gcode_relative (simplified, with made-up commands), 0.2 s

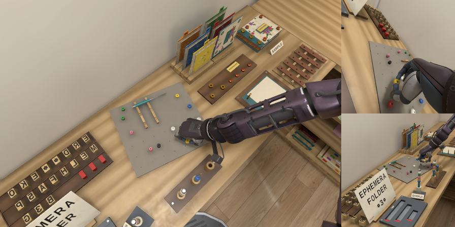R 455 -79 60, 1 3 -100, 68 73 2, 5, tips 14 24 90, 16 47 92, 6 37 58, -8 34 51, -18 33 46. Camera 269 70 737, 39 -18 -90, -37 -93 3

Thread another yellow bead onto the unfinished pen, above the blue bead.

G91 G1 X-16.9 Y3.1 Z22.4 A0.1 B0.8 C7.2 S2.7
